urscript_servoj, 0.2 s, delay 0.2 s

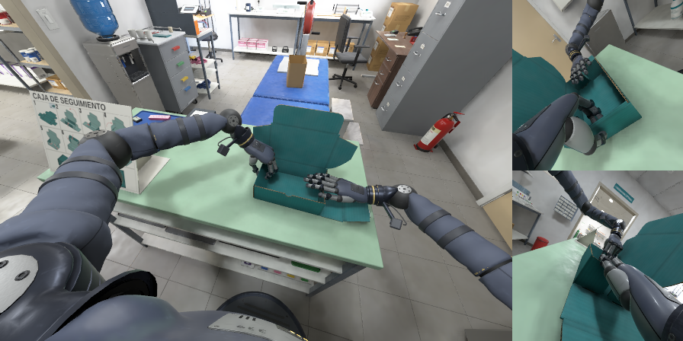R joints 47 46 -65 82 139 -56 -85, 499 -109 3, -7 57 -82, 11 82 57, 28, tips 49 105 75, 27 143 97, 4 154 102, -18 145 97, -40 122 86. L joints 75 43 -84 89 111 -60 -56, 527 116 48, 0 -5 -100, 2 100 -5, 18, tips 15 -30 123, 24 -64 124, 6 -64 123, -10 -43 56, -22 -42 51. Torso joints 687. Base. Head 16 49. Camera 121 23 537, 64 19 -75, 28 -96 0
servoj([0.8227, 0.8090, -1.1329, 1.4287, 2.4241, -0.9759, -1.4788]) # right
rq_move(180) # right
set_thumb([0.049, 0.105, 0.075]) # right
set_index([0.027, 0.143, 0.097]) # right
set_middle([0.004, 0.154, 0.102]) # right
set_ring([-0.018, 0.145, 0.097]) # right
set_little([-0.040, 0.122, 0.086]) # right
servoj([1.3083, 0.7508, -1.4623, 1.5477, 1.9401, -1.0432, -0.9721]) # left
rq_move(206) # left
set_thumb([0.015, -0.030, 0.123]) # left
set_index([0.024, -0.064, 0.124]) # left
set_middle([0.006, -0.064, 0.123]) # left
set_ring([-0.010, -0.043, 0.056]) # left
set_little([-0.022, -0.042, 0.051]) # left
set_torso([0.687])
set_base([0.000, 0.000, 0.0000])
set_head([0.2865, 0.8473])

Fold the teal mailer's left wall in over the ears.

servoj([0.8254, 0.7888, -1.1507, 1.3848, 2.4218, -0.9959, -1.4590]) # right
rq_move(179) # right
set_thumb([0.051, 0.105, 0.076]) # right
set_little([-0.042, 0.116, 0.092]) # right
servoj([1.3066, 0.7388, -1.4675, 1.5327, 1.9343, -1.0448, -0.9728]) # left
rq_move(255) # left
set_thumb([0.018, -0.065, 0.107]) # left
set_index([0.021, -0.046, 0.118]) # left
set_middle([0.005, -0.048, 0.116]) # left
set_ring([-0.010, -0.043, 0.057]) # left
set_little([-0.021, -0.041, 0.052]) # left
set_torso([0.686])
set_base([0.000, 0.000, 0.0006])
